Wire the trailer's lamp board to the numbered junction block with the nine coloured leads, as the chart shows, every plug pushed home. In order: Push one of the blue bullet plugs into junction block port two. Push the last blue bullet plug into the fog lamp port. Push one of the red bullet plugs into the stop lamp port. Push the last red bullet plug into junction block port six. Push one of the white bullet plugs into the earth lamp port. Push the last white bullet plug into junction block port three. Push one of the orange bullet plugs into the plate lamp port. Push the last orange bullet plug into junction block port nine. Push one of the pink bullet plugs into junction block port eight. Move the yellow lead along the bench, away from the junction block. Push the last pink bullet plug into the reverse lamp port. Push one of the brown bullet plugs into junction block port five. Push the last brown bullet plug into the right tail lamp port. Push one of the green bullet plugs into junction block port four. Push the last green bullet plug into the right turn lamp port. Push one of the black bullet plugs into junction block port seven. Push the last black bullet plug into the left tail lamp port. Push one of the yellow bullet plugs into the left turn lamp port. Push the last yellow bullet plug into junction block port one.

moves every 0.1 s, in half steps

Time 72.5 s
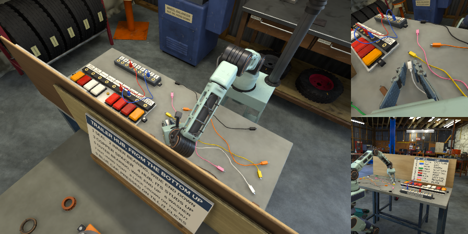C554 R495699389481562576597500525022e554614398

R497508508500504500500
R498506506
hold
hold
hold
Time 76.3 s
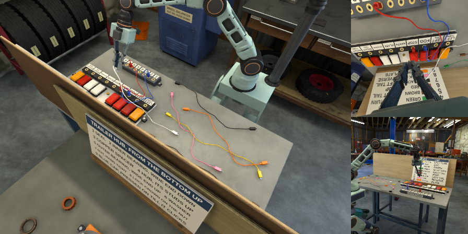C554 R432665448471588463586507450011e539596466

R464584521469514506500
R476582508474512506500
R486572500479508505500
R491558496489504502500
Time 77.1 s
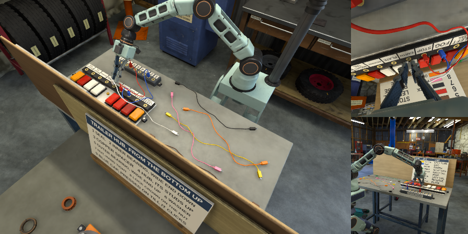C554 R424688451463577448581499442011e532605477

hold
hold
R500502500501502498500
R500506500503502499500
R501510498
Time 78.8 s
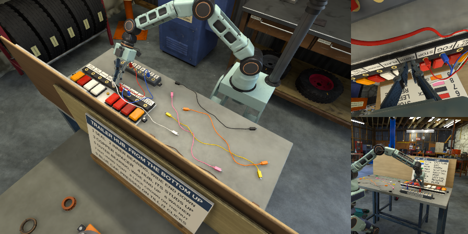C554 R424692451463578450580499440011e531606476

R509542501507498490500
R511548502
R512552501508498488500
R512558501
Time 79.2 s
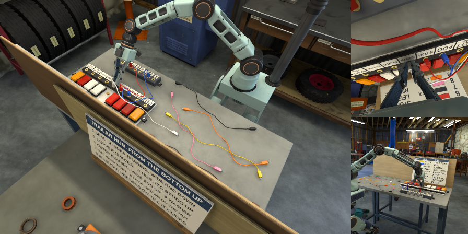C554 R424692451463578450580500441011e530606476

R513562502507498486500
R496506499500500500500
R496504499500500500500
hold
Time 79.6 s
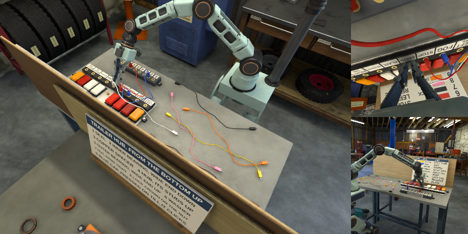C554 R424692451463578450580499441011e531606476

hold
hold
hold
R496500499
R496498499
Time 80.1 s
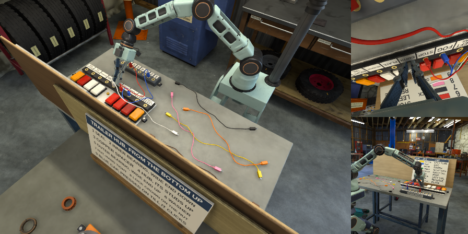C554 R424692451464579450581499441011e531606476

R496496499
hold
hold
R500500500500500500500
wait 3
R500500500500500500516
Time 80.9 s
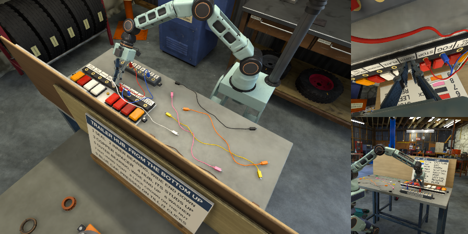C554 R424692451464579450581499441011e531606476

hold
hold
hold
hold
hold
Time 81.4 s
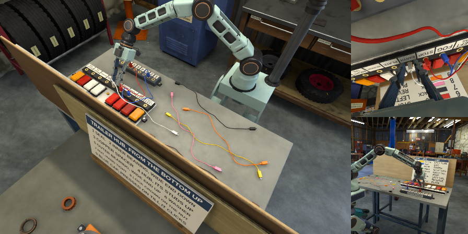C554 R424692451464579450581499441028e531606476

R503476507499500502500
R507452514500502500500
R514432519502506494500
R515422520503512485500
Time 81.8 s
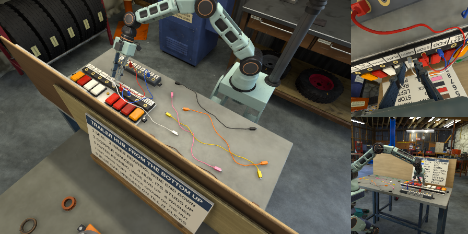C554 R426683454464580451579498439028e534602475

R518418517503518478500
R523418513505520472500
R530422499506522470500
R537428484506524470500
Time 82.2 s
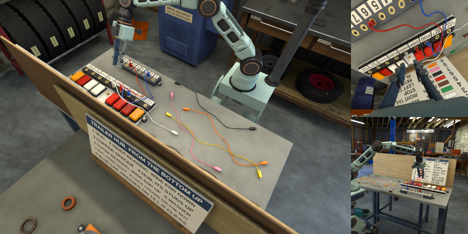C554 R431665456474587459567486428028e536599470

R544440467505524472500
R549452453503522471500
R552464441504522469500
R551474435506522470500
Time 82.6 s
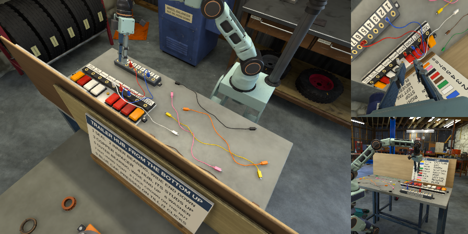C554 R442654447487593465549475416028e538596463

R551482431506524470500
R553490432504524469500
R551500431504522469500
R550508433504522469500
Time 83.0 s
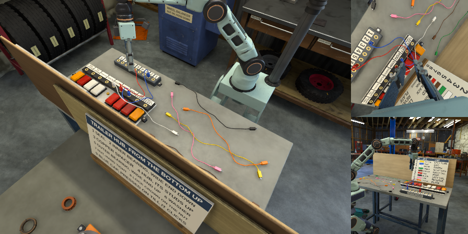C554 R453651432503595470527470408028e538596454

R551514431504522469500
R549520434503522471500
R548530436503524471500
R546536439504524469500
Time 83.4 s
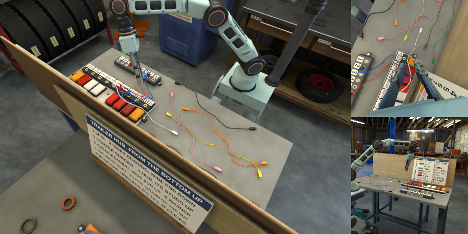C554 R464656417519594471503470405028e538597448

R545540441504522469500
R546544442503522471500
R546548442505524472500
R541548446505522472500
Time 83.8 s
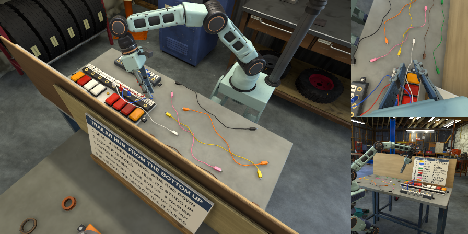C554 R475665404535589470480475405028e536600442

R541554446504522469500
R541554450503524471500
R541560453505524472500
R539564456505522472500
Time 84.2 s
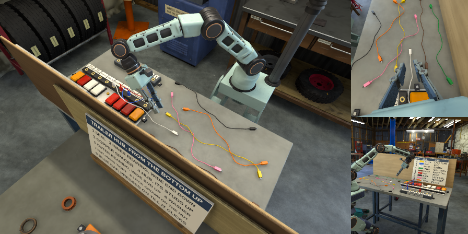C554 R484678393548580465459486410028e533604438

R532564464505522472500
R528562473502520475500
R523552480502514482500
R517538485501510488500
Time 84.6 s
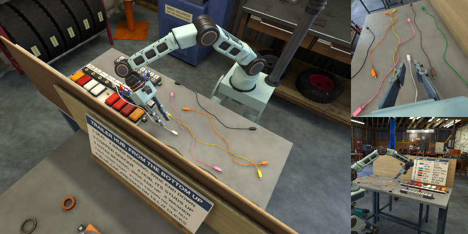C554 R490691386557571460445498417028e529610435

R508522491502506494500
R501506498
hold
hold
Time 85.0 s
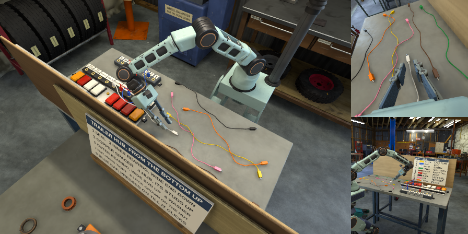C554 R491694385558570459443500418028e529611434

R509508494
R521516487498498499500
R526518486
R525518488500498500500
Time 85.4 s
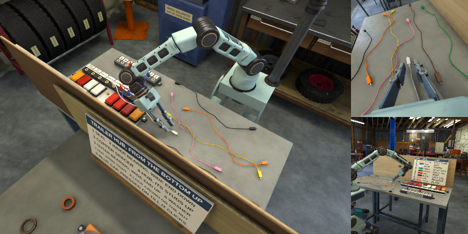C554 R495696383559569459443499418028e530610433

R522516488500498500500
R517516490
R513512492
R511508495
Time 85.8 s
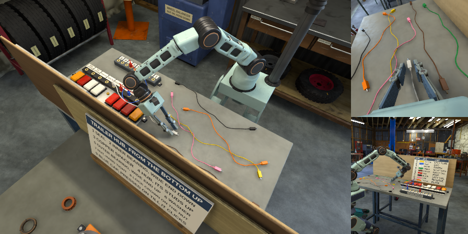C554 R499700380560569459444500417028e531609432

R507504497500498500500
hold
hold
hold
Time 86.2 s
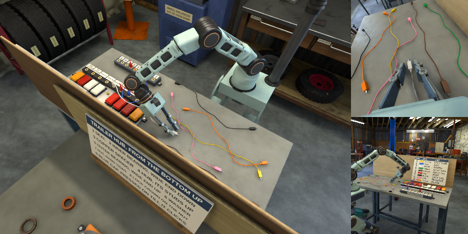C554 R500700380560569460445500417028e531609432

R500500500500500500472
hold
hold
hold
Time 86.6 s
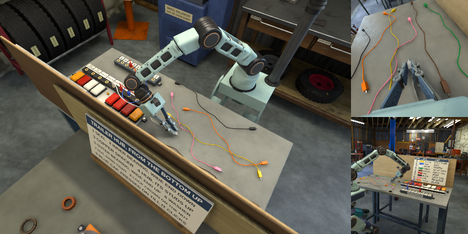C554 R500700380560569460445500417012e531609432

hold
hold
hold
hold
R497480505498498503500
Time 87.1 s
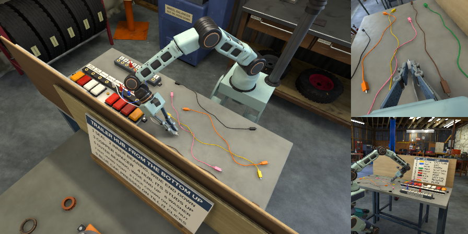C554 R500700380560569460445500417011e531609432

R494458508496494507500
R494440513493488514500
R495434514492482519500
R495428518490478522500
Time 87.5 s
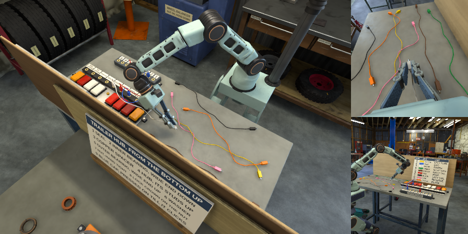C554 R499689383556573461453490413011e536603434

R492426519489476524500
R492426523488476525500
R489426527488474525500
R486432534489476524500
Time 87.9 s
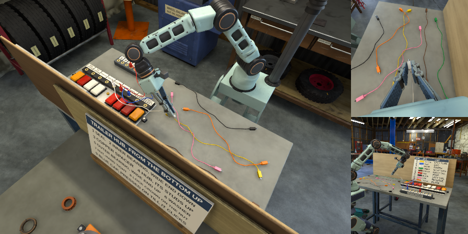C554 R497672388548580464473474407011e544594439

R482436541489476524500
R481442550488476525500
R479450556489476527500
R477458559489476524500
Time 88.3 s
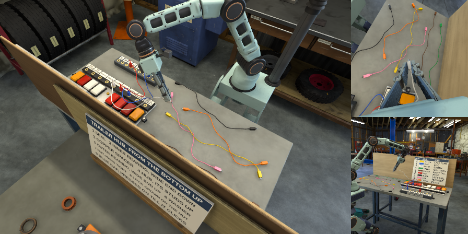C554 R493659398538585464497463407011e550588445

R475466563489476524500
R472472566488476525500
R474476567489476527500
R473480569490476525500
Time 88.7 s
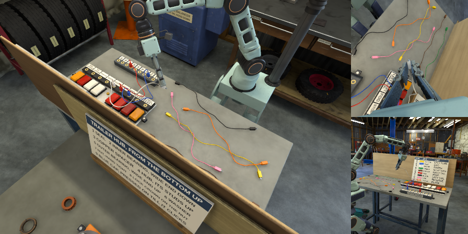C554 R487652413527588462521456413011e554585451

R472484570489476524500
R471488572488476525500
R471490572488476525500
R472494570490476525500
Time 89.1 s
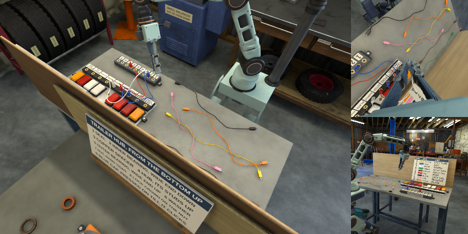C554 R481649429517589458545455423011e556584458

R471500572489476527500
R470504574488476525500
R471510575488476525500
R471516572489476527500
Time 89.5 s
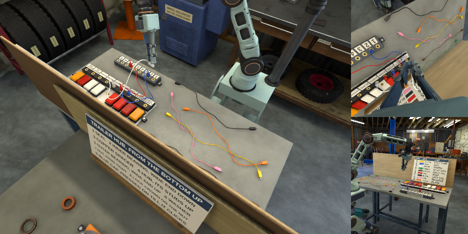C554 R474650445508588452567460437011e555585464

R473520569489476527500
R472528566489476527500
R472534566488476525500
R474538564488476525500
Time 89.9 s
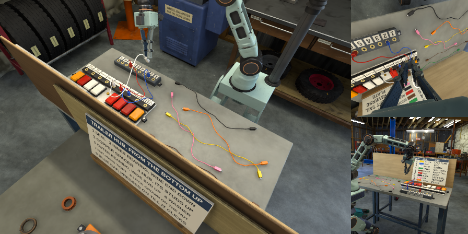C554 R468656460501584445584470455011e551588472

R476544561489478527500
R477548555489478527500
R478554550488476525500
R480564540489476524500
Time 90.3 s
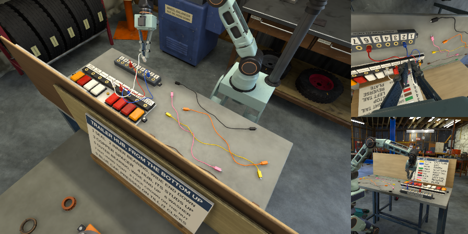C554 R463667472495578437595484473011e545595482

R484570528490478525500
R488568514492480523500
R492564504493484517500
R496556499496492509500
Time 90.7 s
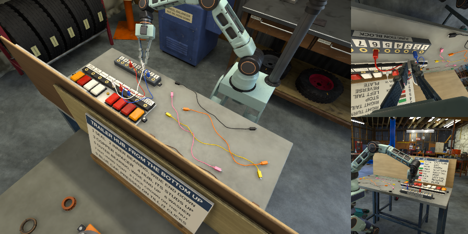C554 R460682476493572431599499489011e539602490

R498540496
R498522499
hold
hold
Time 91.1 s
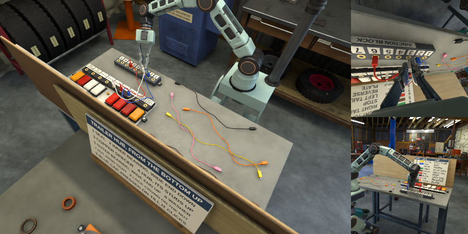C554 R459688476493571430599500490011e538604491

hold
hold
R500502500
R502504501
R503508499
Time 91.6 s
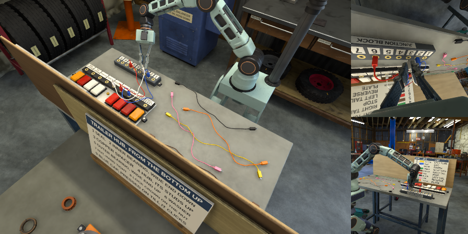C554 R459688476493571430599500490011e538604491

R501510498
R500512500
R500512500
R500512500
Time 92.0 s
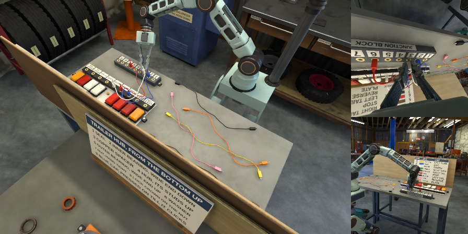C554 R459690476493571430599500490011e537605491

R502514501503500499500
R503518499
R504520501502500497500
R506524502503500495500
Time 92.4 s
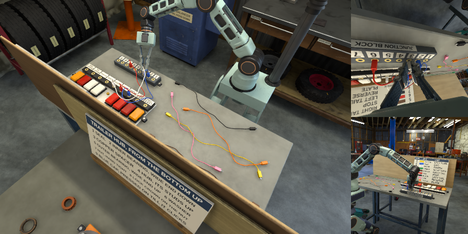C554 R459691476492571430599501489011e537605492

R506528502
R507532500506500494500
R507534500
R509536501507498493500
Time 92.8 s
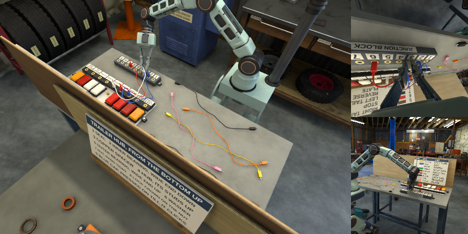C554 R459692476492571430599501489011e537605492

R509538501
R510542500507498493500
R512546501508498491500
R497504501500500500500
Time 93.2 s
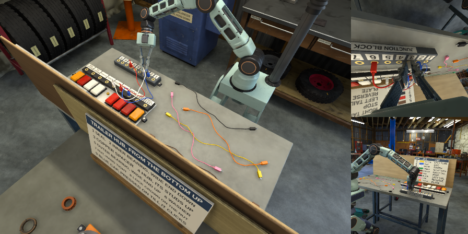C554 R459692476492571430599500489011e537606492

hold
hold
hold
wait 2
R497498501
